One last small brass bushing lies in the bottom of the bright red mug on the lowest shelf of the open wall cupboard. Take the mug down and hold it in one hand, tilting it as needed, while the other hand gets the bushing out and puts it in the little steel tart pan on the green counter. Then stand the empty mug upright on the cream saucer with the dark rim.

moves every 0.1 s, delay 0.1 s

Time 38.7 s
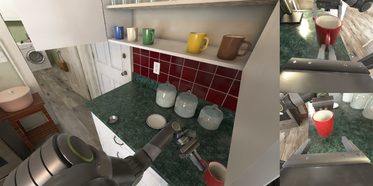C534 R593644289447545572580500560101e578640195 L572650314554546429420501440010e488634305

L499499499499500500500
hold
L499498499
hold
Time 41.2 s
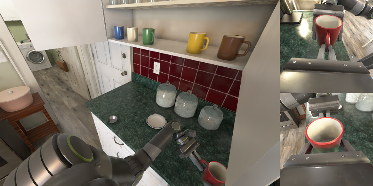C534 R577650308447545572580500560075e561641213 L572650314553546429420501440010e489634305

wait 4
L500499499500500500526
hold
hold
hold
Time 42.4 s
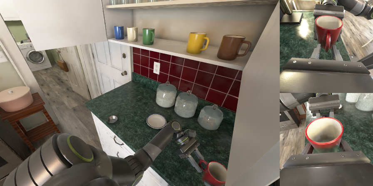C534 R577650308447546571580500560075e561641213 L572650314553546429420501440036e489634305

R500498498 L491495511
R501498496 L487491519
R503499494 L489487523500498501500
R506499492 L504483521500494505500
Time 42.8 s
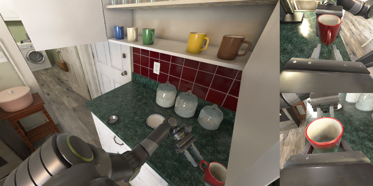C534 R578650306447546571580500560075e562642212 L568647322554546429420500439036e486632312

R510498490500501500500 L519482517500490510500
R513498491500503500500 L524485513500488512500
R513499496500504499500 L522488510499486512500
R511499502500506499500 L518489510498486511500
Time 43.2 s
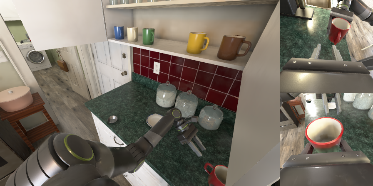C534 R583650304450546573582500557075e565642209 L577641329557555439434487426036e492627316

R510498507500508499500 L515490510497486511500
R510498510500508498500 L515491510497485510500
R510498511500508498500 L515491510497485510500
R511499510499509499500 L515490509497485509500
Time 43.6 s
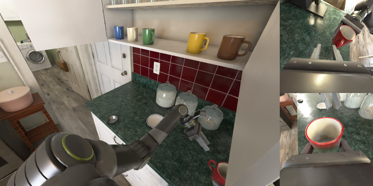C534 R589650308460548578589498546075e565642210 L585637334560562449455474415036e498624317

R511499509499509499500 L515490509497485509500
R511498509500508498500 L514489508496484508500
R510498509500508498500 L513488508496484508497
R510499509500508499500 L513488508496484508500
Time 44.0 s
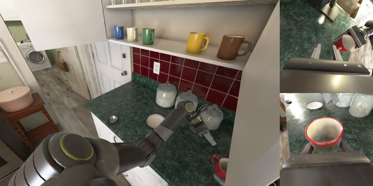C534 R593650312470549582593497536075e564641212 L590633338562567459478465409036e502621318

R511499509500509499500 L513487507496484507496
R511498509500509498500 L513487506496484506500
R510497509500508498500 L513486506495484506500
R510498510499508499500 L513486504495484507500
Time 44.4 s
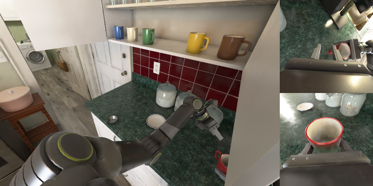C534 R599650317484550585597495522075e562641215 L598627342563572471508457410032e509616318

R511499510499508499500 L513486503495484507496
R511499508500508498500 L511489501494484507500
R511498508500509498500 L510491499494484507500
R510497509500509499500 L509493497494485508500
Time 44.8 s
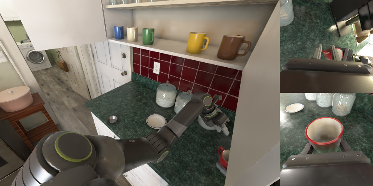C534 R604650322496552586599493509075e561640219 L603622343561577481535452419028e515611317

R510497509500508498500 L508496496493486508496
R509499507500507498500 L508498495493486509500
R507498506500506499500 L507500494494486509500
R505497504500504499500 L506501492494486509500
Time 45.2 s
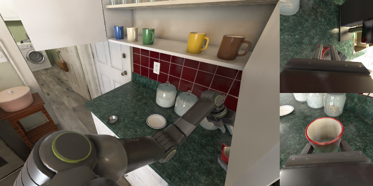C534 R609650326507552585600491497075e561639222 L608622342553583485558451435024e521607315

R502498501500502499500 L504502491494486510500
R500498500500501500500 L503503490494486511500
L502504489495487511500
R499498499 L501504487495487511500
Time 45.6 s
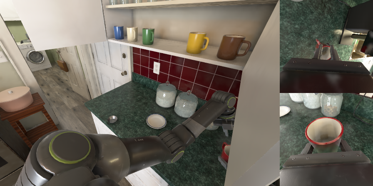C534 R609650326509552585599491495075e561638223 L610624338542590487578457454024e527602312

L500504487496487511500
L499505486496487511500
L497505486497487512500
L496506485498487512500
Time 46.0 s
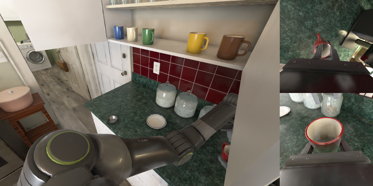C534 R609650326509552585599491496075e560638223 L610626333529595489591469471024e531599309

L495505485498487512500
L495504486499489511500
L494502488500491509500
L495501491500493506500
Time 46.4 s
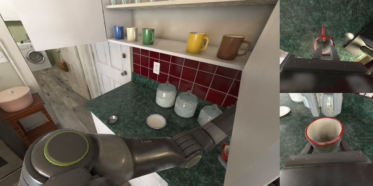C534 R609650326509552585599491496075e560638223 L609628327514599491598485489024e535595305

L496500494500496504500
hold
hold
L498499499500500500500
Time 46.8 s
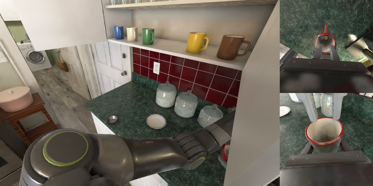C534 R609650326509552585599491496075e560638223 L608629325509599492599491495024e537593303

hold
L498499499
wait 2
L498502500500500499500
L498505500500499498500
L498511499500499498500
L498518498500500498500
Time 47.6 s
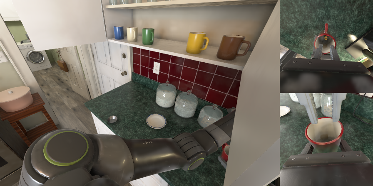C534 R609650326509552585599491496075e560638223 L608631325511599492599489496024e536595302

L499525497500500498500
L501530497
L502532497
L501530497
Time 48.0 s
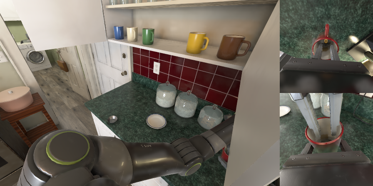C534 R610650326509552585599491496075e561638223 L609643324513599492599487496024e534599301

L500524497
L500518497
L499510498
R498498499 L498504499
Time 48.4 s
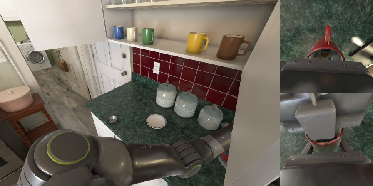C534 R609650326509552585599491496075e560638223 L610653323512599492599487496024e534599300

L498501499
hold
hold
L497499499500500500482
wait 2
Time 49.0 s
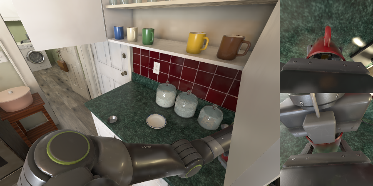C534 R609650326509552585599491496075e560638223 L610654323513599492599487496024e535599300

hold
hold
hold
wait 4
L496498498
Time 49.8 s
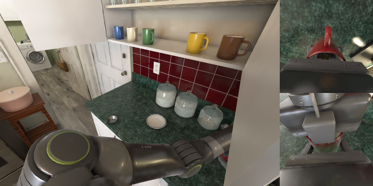C534 R609650326509552585599491496075e560638223 L610654323512599492599487496011e535599300

L495497498
hold
hold
hold
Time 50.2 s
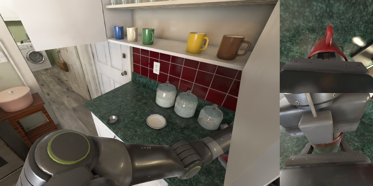C534 R609650326509552585599491496075e560638223 L609654323512599492599487496011e534600300

L498495500
L497490500
L496481501
L495472501
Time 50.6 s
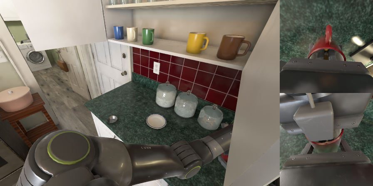C534 R609650326509552585599491496075e560638223 L609650323513599492599487496011e534600300

L494462502
L493457504499500499500
L490460505498500497500
L486468506497500496500
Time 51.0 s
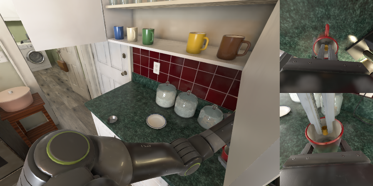C534 R609650326509552585599491496075e560638223 L606633325515598491599485496011e533599302

L481479509495500492500
L476489512494501488500
R497498499 L470498514495503487500
R495498498501499500500 L465503516496505488500
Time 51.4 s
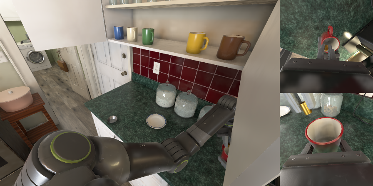C534 R609650326509552585599491496075e560638223 L597627331530594483595469496011e524609307

R493498497501497500500 L461507518499508491500
R492498495500496501500 L459511519502510493500
R491498494500495501500 L458513520503511493500
R490498494501494501500 L457513520504513493500
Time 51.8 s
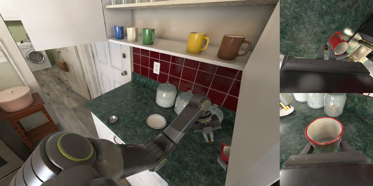C534 R606650325503552585600492501075e560639221 L579631339540589479588457482011e507620314

R489499493501493501500 L456513521504513494500
R489499493501493501500 L456514521504512494500
R489499493501494501500 L456514521504512494500
R489498493501494501500 L456514520505513494500
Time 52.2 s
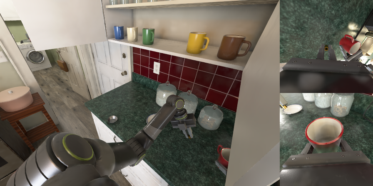C534 R602650322495551586599493510075e561639219 L562637348544587477580451465011e491625320

R489498493501494501500 L456513520505513494500
R489498492501494501500 L457513520504512494500
R489499492500493501500 L457513520504512494500
R490499492500493501500 L456512520505513495500
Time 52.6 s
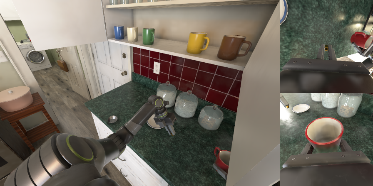C534 R597650319484550585598495521075e561640217 L541644359547584473564446445011e464625328

R490499492501494501500 L455510520506513498500
R490499492501494501500 L455507521506512500500
R490498493501494501500 L454505521507512503500
R490498493501494501500 L453503521508512505500
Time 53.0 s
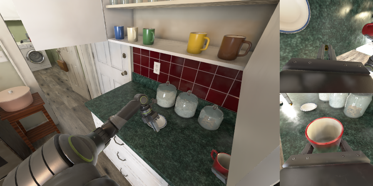C534 R593650316475550583595496531075e561641215 L520648369542586472551452429011e448619333

R490499492501494502500 L452502522508512506500
R490498491501493502500 L451501522508511507500
R490498492501493501500 L452501522509511507500
R490499492500494501500 L452501522509512507500
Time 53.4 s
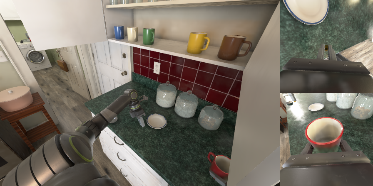C534 R589650314467548581592497539075e562641214 L501649378531592476542464417011e440613336

R490499492500494501500 L452501522508512507500
R490499492501494501500 L452501523508512506500
R490499491501494501500 L452501523509512506500
R490498491501494501500 L453501522509511507500
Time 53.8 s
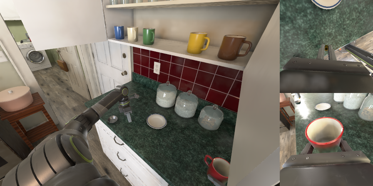C534 R584650311458547578588498548075e561641213 L477650390517597484526480406011e428604338

R490498492501493501500 L453500522509511507500
R490499492501493501500 L453500523508512506500
R491499493501494501500 L456500521508511506500
R493499494500496501500 L461500519507509505500
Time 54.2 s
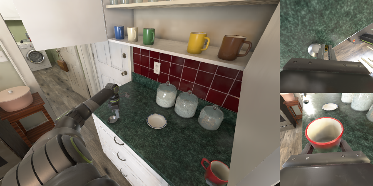C534 R580650308450546573582499557075e562642212 L457650401505600494510494401011e422598338

R495498495500497501500 L471499513506507504500
R497498496 L483499507504505503500
R499499497500499501500 L493499502
L498498500
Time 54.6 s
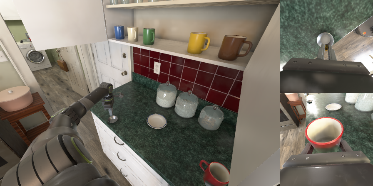C534 R578650307447546572581500559075e562642212 L448651406501600499503499400011e420596338

hold
hold
hold
R499498498501500500500
L501499497
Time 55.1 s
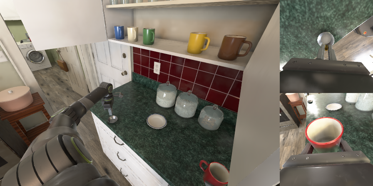C534 R578650307447546571580500559075e562642212 L448651406501600500503499400011e419595338

L502498497
L502498497
hold
hold
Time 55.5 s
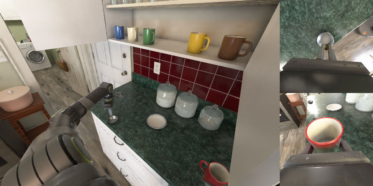C534 R578650307447545572580500559075e562642212 L448651406501600500503500400011e419595338

L500503499
L500509499
L500516500
L500521500
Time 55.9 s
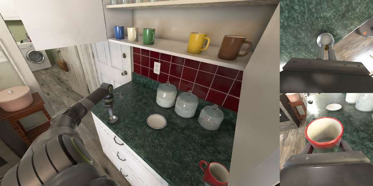C534 R578650307447545572580500559075e562642212 L448653406501600499503499400011e420597338

L500522500501500500500
L501520500
L500516499
L500511499
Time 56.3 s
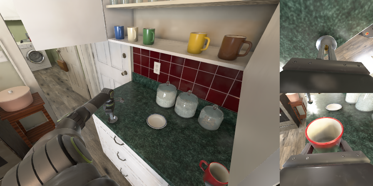C534 R578650307447545572580500559075e562642212 L449664407501600500503500400011e425602337

L500506499
L500503498500500500510
L500500498500500500508
hold
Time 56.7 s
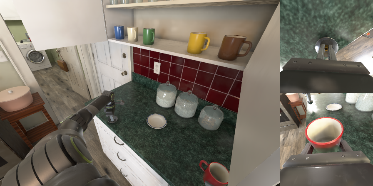C534 R578650307447545572580500559075e562642212 L448667407501600500503500400011e426603337

hold
hold
hold
hold
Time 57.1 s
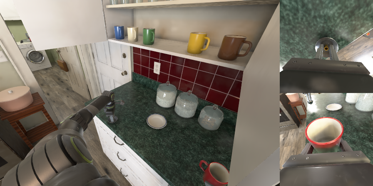C534 R578650307447545572580500559075e562642212 L448667407501600500503500400019e426603337

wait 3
L498493499
L497485500501500500500
L497475500501499501500
L501468497500500500500
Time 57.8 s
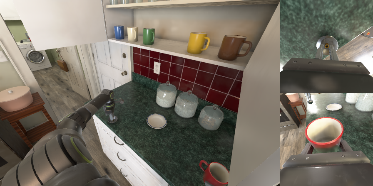C534 R578650307447545572580500559075e562642212 L448661407500600501504501400019e424601337

L519473489498504496500
L537483481496508492500
R501499499 L546492476495510490500
L547496474495510490500
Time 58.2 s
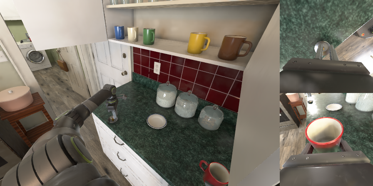C534 R578650307447545572580500559075e562642212 L459653402508600496495497400019e423599338

L547498473494510489500
L546498472494510489504
L545497470494509489500
L545496470494509489507
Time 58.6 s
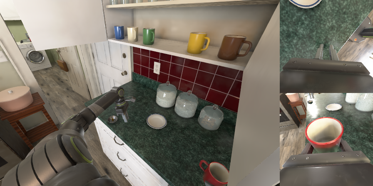C534 R578650307447545572580500559075e562642212 L482653389524596484477489403020e429606336

L544495469495510489500
L543494468495510488503
L542492467494509488500
L542491467494509489500
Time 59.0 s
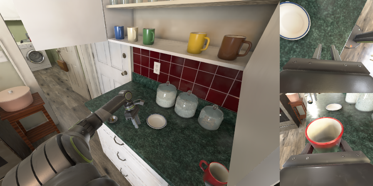C534 R578650307447545572580500559075e561642212 L499651377536589473463487408029e434611335

L541490466494509489500
L540490465494509488505
L540489465495509488500
L540488466495508489500
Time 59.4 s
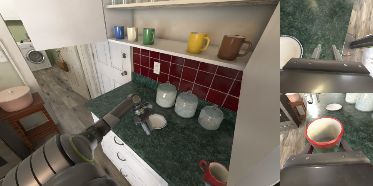C534 R578650307447545572580500559075e561642212 L520646360547578458446487417034e445620331

L541490467494508489500
L541492467494508489500
L542493469495508489500
L542495470496509488500
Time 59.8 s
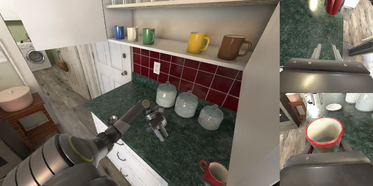C534 R578650307447545572580500559075e561642212 L538643347553565445434491425034e459626327

L543497470495510488500
L541499470495510489500
L536502473496508490500
L530504477496507492500
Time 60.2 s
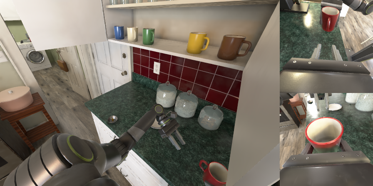C534 R577650307447545572580500559075e561642212 L556643334554551433423498436034e475630320

L521503483497505495500
L512502489498503497500
L505501494
hold
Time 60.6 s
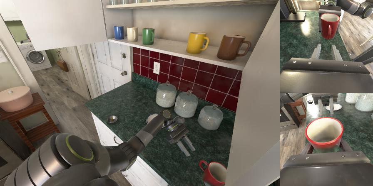C534 R577650307447545572580500559075e561642212 L563645329553545428420500441034e482630318

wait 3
L499499499
L499499500
hold
hold
